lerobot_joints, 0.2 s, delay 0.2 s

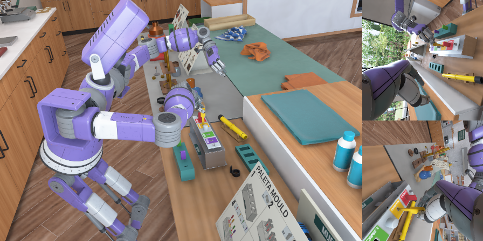R joints 110 -2 -92 97 58 -44 -20, 411 277 201, 55 26 -79, -44 90 -2, 7, tips 15 36 124, 23 58 125, 6 58 125, -10 42 59. L joints 100 89 -64 74 135 -75 -122, 487 501 293, 64 0 -77, 0 100 0, 16, tips 15 -25 125, 15 -69 125, 6 -43 74, -10 -40 66. Torso joints 412. Base. Camera 658 -947 926, -24 82 -53, 97 23 -8
{"right_j1.pos": 110.4, "right_j2.pos": -2.4, "right_j3.pos": -91.8, "right_j4.pos": 96.6, "right_j5.pos": 57.8, "right_j6.pos": -44.4, "right_j7.pos": -19.6, "right_grip.pos": 7, "right_thumb_x.pos": 14.7, "right_thumb_y.pos": 36.2, "right_thumb_z.pos": 124.4, "right_index_x.pos": 23.2, "right_index_y.pos": 58.2, "right_index_z.pos": 124.8, "right_middle_x.pos": 6.0, "right_middle_y.pos": 58.0, "right_middle_z.pos": 125.1, "right_ring_x.pos": -10.2, "right_ring_y.pos": 42.2, "right_ring_z.pos": 58.8, "left_j1.pos": 99.7, "left_j2.pos": 88.6, "left_j3.pos": -64.2, "left_j4.pos": 73.9, "left_j5.pos": 135.2, "left_j6.pos": -75.0, "left_j7.pos": -122.4, "left_grip.pos": 17, "left_thumb_x.pos": 15.3, "left_thumb_y.pos": -25.0, "left_thumb_z.pos": 124.5, "left_index_x.pos": 15.4, "left_index_y.pos": -69.1, "left_index_z.pos": 125.3, "left_middle_x.pos": 6.3, "left_middle_y.pos": -43.2, "left_middle_z.pos": 74.4, "left_ring_x.pos": -9.7, "left_ring_y.pos": -40.4, "left_ring_z.pos": 65.9, "t1.pos": 411.8, "forward.pos": 0.0, "left.pos": 0.0, "turn_left.pos": 0.0}

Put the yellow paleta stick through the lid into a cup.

{"right_j1.pos": 106.4, "right_j2.pos": -2.3, "right_j3.pos": -93.0, "right_j4.pos": 95.8, "right_j5.pos": 53.9, "right_j6.pos": -43.6, "right_j7.pos": -20.0, "right_grip.pos": 0, "right_thumb_x.pos": 14.8, "right_thumb_y.pos": 40.5, "right_thumb_z.pos": 123.3, "right_index_x.pos": 22.8, "right_index_y.pos": 56.0, "right_index_z.pos": 124.1, "right_middle_x.pos": 5.9, "right_middle_y.pos": 55.8, "right_middle_z.pos": 124.2, "right_ring_x.pos": -10.2, "right_ring_y.pos": 42.2, "right_ring_z.pos": 58.9, "left_j1.pos": 99.9, "left_j2.pos": 88.7, "left_j3.pos": -64.0, "left_j4.pos": 74.0, "left_j5.pos": 135.1, "left_j6.pos": -75.2, "left_j7.pos": -122.1, "left_grip.pos": 17, "left_thumb_x.pos": 15.4, "left_thumb_y.pos": -25.1, "left_thumb_z.pos": 124.5, "left_index_x.pos": 15.4, "left_index_y.pos": -68.8, "left_index_z.pos": 125.2, "left_middle_x.pos": 6.2, "left_middle_y.pos": -43.3, "left_middle_z.pos": 74.6, "left_ring_x.pos": -9.7, "left_ring_y.pos": -40.2, "left_ring_z.pos": 65.3, "t1.pos": 410.4, "forward.pos": -0.2, "left.pos": -0.1, "turn_left.pos": 0.0}
